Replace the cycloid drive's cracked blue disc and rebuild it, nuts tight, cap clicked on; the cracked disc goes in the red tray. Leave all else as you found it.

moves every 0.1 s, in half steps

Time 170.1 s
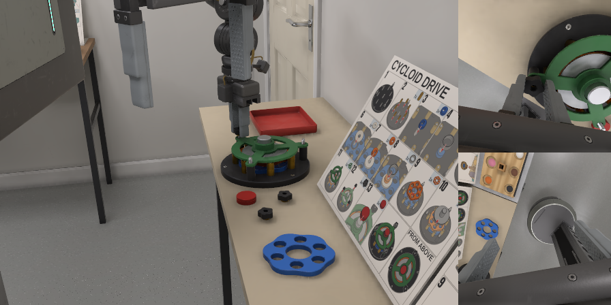C523 R490538375500600500426500432110e456446326 L501614547500600500552500414027e463516585

hold
hold
hold
L498500501500474500500
L498500501500430500500
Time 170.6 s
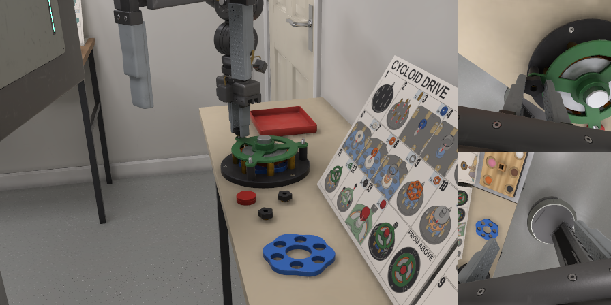C523 R490538375500600500426500432110e456446326 L501614547500600500563500422026e463516585

L498500501500398500500
L498500501500388500500
L500498500500410500500
L500496500500456500500
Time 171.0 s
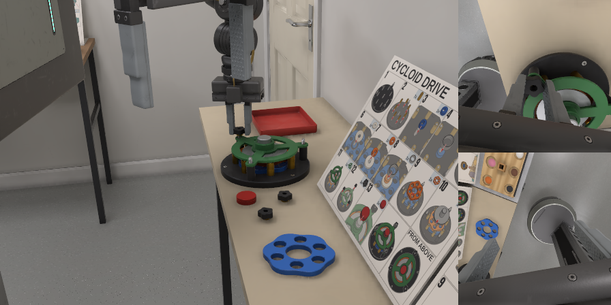C523 R490538375500600500426500432110e456446326 L501614547500600500598500480026e463517585

L500494500500488500500
hold
L500498500500500500500
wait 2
L500486500500504500500
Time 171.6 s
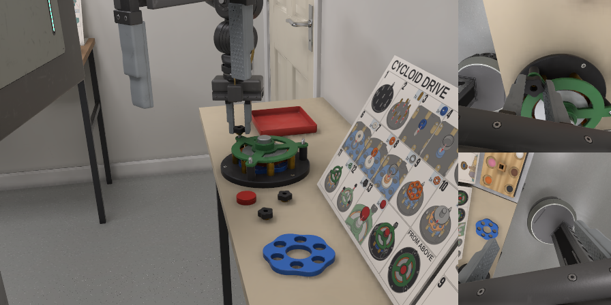C523 R490538375500600500426500432110e456446326 L501614547500600500598500482026e462517586

L497472502500510500500
L490466516500512500500
L484476531500512500500
L476510547500510500500
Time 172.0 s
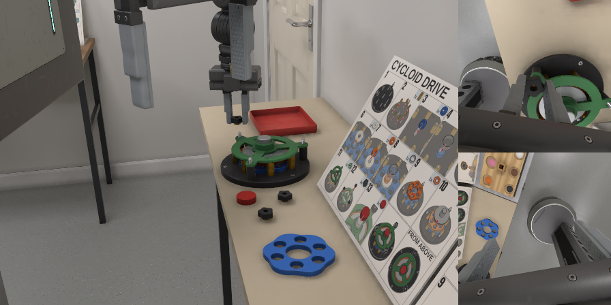C523 R490538375500600500426500432110e456446326 L500608549501600500597499475026e457516588

L472550555500510500500
L476578547500512500500
L484584531500512500500
L491572515500512500500e518514493
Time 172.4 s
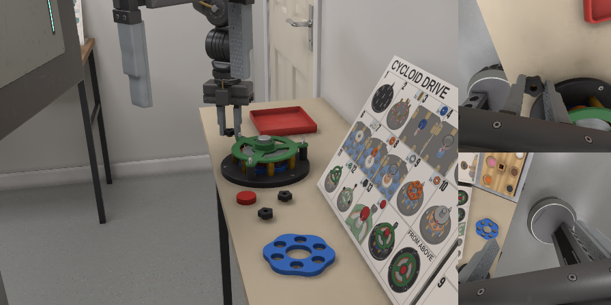C523 R490538375500600500426500432110e456446325 L495619559500600500594500467026e453519589

L498552504502510499500e521506494
L502524499
hold
hold
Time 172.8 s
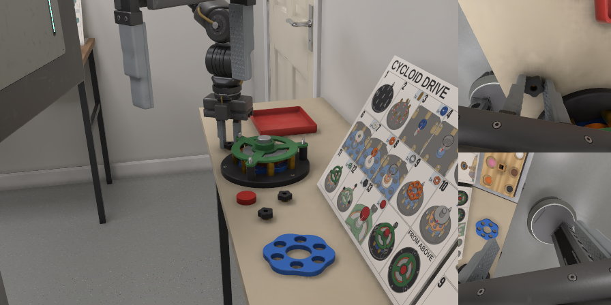C523 R490538375500600500426500432110e456446326 L494629560500600500593500462026e456520588

hold
L500500500500500500516
hold
hold
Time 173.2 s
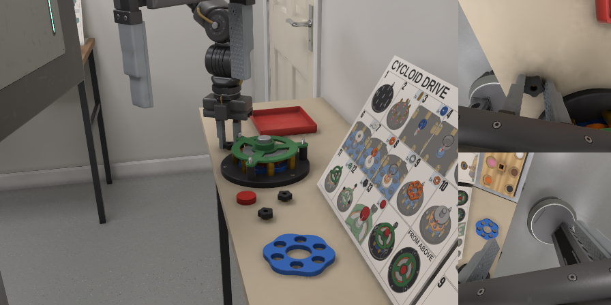C523 R490538375500600500426500432110e456446326 L494629561500600500593500462028e456520588

hold
L500496500
L500480500
L502460499500500500516
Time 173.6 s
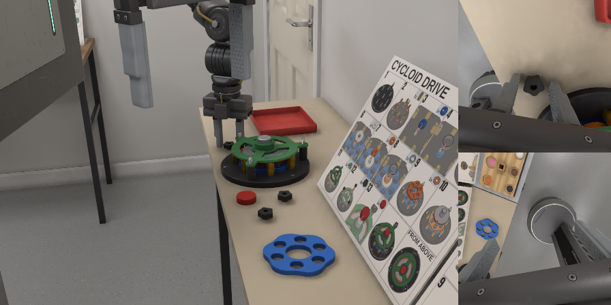C523 R490538375500600500426500432110e456446326 L494627561500600500592500462042e455520588

L508438488
L518424471
L531428449
L546438430
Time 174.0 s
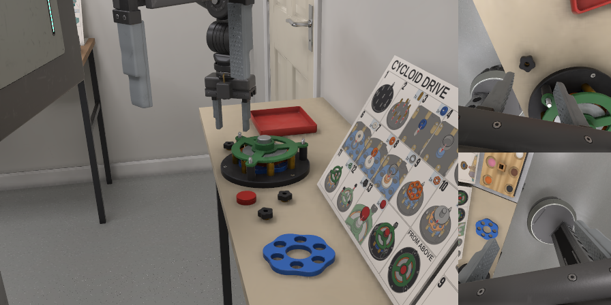C523 R490538375500600500426500432110e456446326 L498613555501600500593499462058e455517589

L556454417
L558470413
L556486417
L548500426e581492448
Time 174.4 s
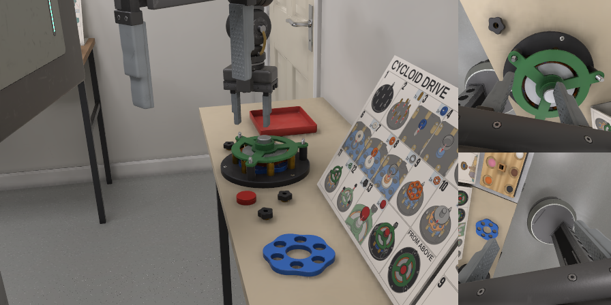C523 R490538375500600500426500432110e456446326 L509606538500600501593500462058e473514580

L534518447
L520530471
L507524489
hold
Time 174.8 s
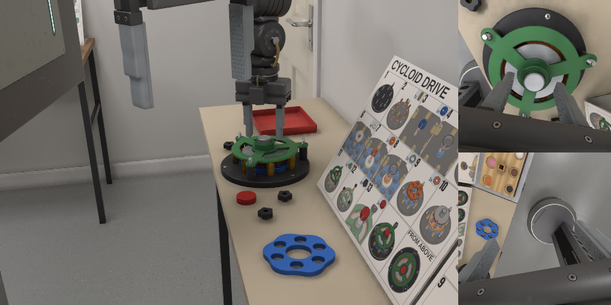C523 R490538375500600500426500432110e456446326 L514611530500600501593500462058e482515573

hold
hold
hold
hold
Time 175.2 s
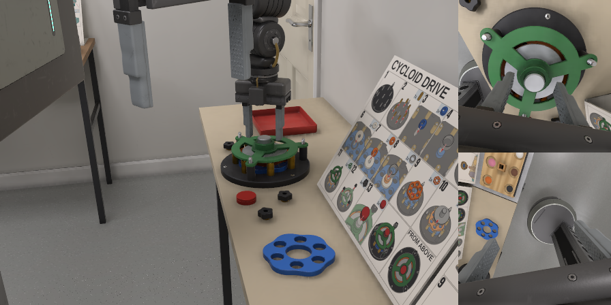C523 R490538375500600500426500432110e456446326 L514611530500600500593500462058e482515573

L500512500
L498524501
L498526501
L500520500
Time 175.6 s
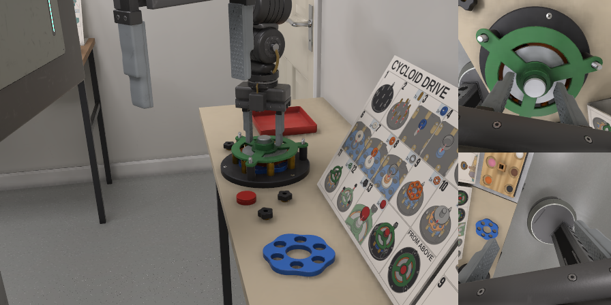C523 R490538375500600500426500432110e456446326 L514614530500600500592500462058e483517573

hold
L499504498
hold
L500500500500502500460
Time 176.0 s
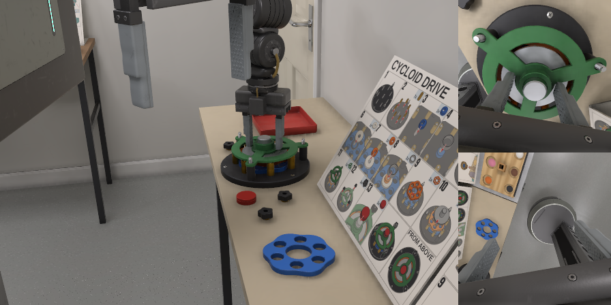C523 R490538375500600500426500432110e456446326 L514616530500600500592500462058e483518573

L500498500500500500460
L500498500500500500460
L500500500500500500460
L500500500500500500490
L500500500500500500490
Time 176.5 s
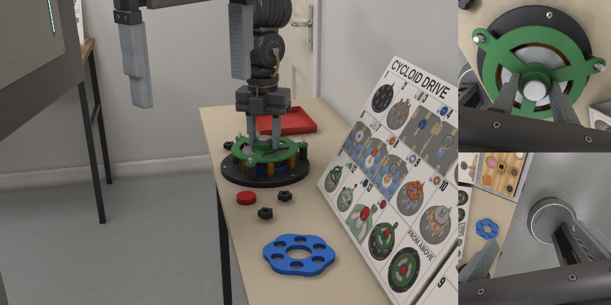C523 R490538375500600500426500432110e456446326 L514616530500600500592500462043e483518573

L500494500500500500490
L500484500
L500470500
L499458498
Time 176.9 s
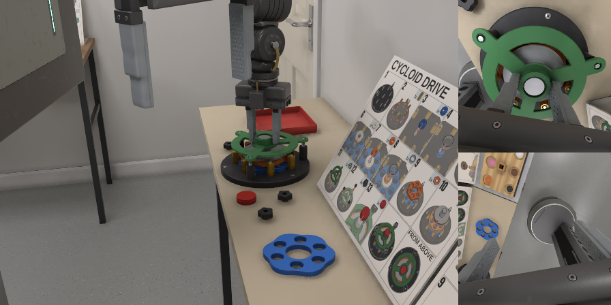C523 R490538375500600500426500432110e456446326 L514612530500600500592500462043e482517573

L508452507500496500500
L525452518500486500500
L549462535498480501500e500474500
L570476552500480500500
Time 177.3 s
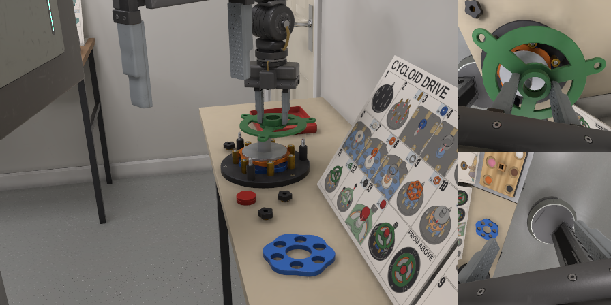C523 R490538375500600500426500432110e456445326 L521603535500600499596500471043e481512574

L583486562500480500500
L588492565500478500500
L588502565502478499500
L584514563502478499500
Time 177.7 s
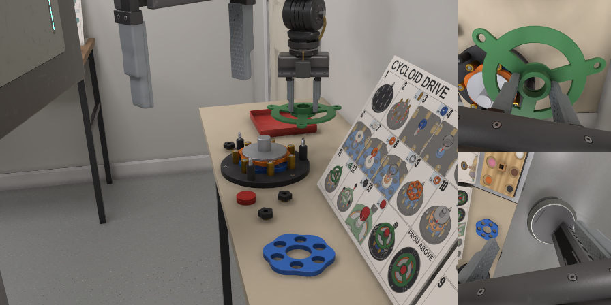C523 R490538375500600500426500432110e456445326 L537602547499600499599500485043e486511570

L573538557502478499500
L561566544502480499500
L542586530503480498500
L525590518502478499500
